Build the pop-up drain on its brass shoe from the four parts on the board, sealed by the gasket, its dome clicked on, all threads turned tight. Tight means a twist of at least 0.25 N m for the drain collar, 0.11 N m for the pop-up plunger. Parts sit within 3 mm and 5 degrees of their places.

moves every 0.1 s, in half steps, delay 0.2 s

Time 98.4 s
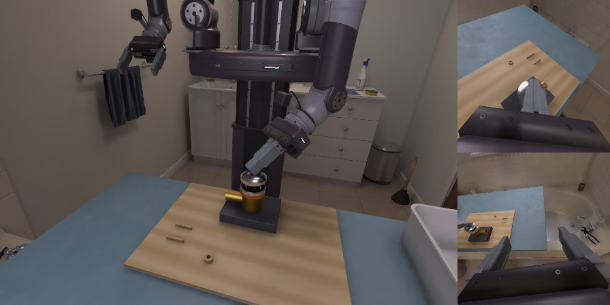C525 R428521434485558420401498517094e442419480 L510564367429565471463501593000e552458388

L520450508503500497540
L549446520501500496540
L571456529503500494535
L574468529503500494500
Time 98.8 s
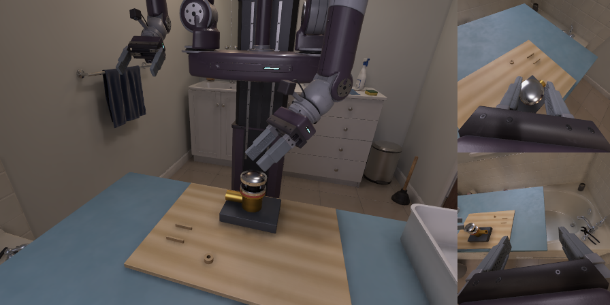C525 R428521433485558420401498517094e442418479 L513558368431567472463500593059e554452390

L563476525503500494500
L545484516
L526490510
L512494505
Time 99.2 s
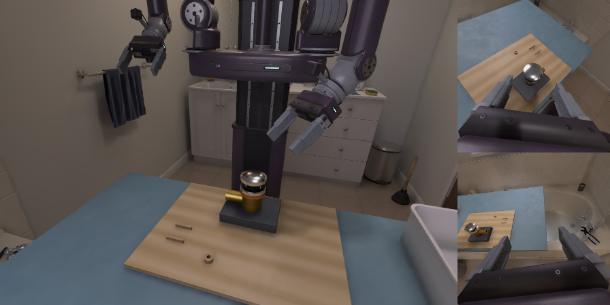C525 R429521434485558420401497516094e442418480 L528551374434570473463500593080e567442395

hold
hold
hold
hold
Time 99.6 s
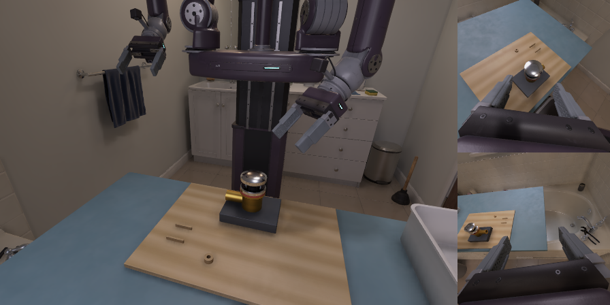C525 R428521434485558420401498517094e442418480 L530550375434570473463500593080e568441396

hold
hold
hold
hold
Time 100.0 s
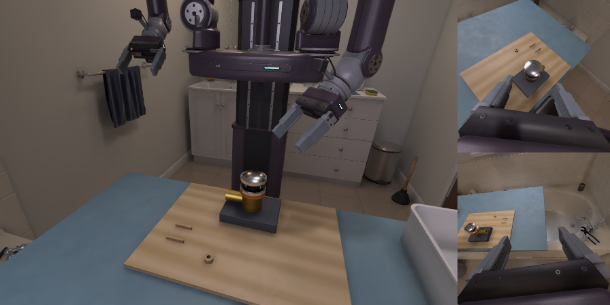C525 R428521434485558420401497517094e442418480 L530550375434570474463500593080e568441396

hold
hold
hold
hold
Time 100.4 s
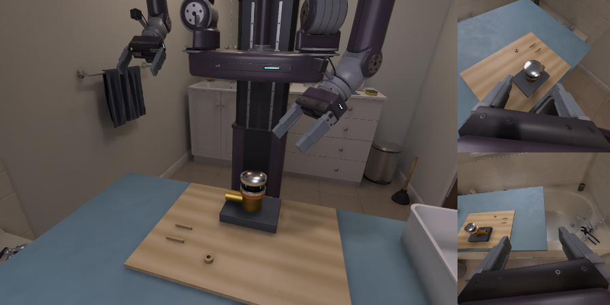C525 R428521434485558420401497517094e442418480 L530550375434570474463500593080e568441396

done
